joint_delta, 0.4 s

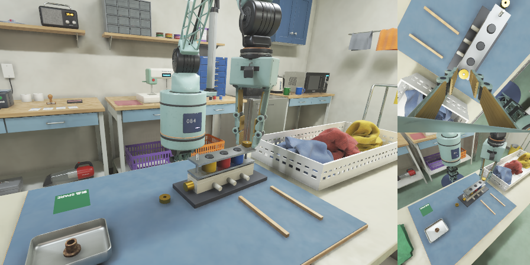R joints 10 39 109 0 31 -128, 749 -129 146, 0 0 -100, -88 -47 0, 38. Torso joints 161. Base. Camera 1240 -587 354, -83 47 -29, 49 87 3

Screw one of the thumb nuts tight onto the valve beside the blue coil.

R501499502503497311488 B500500500
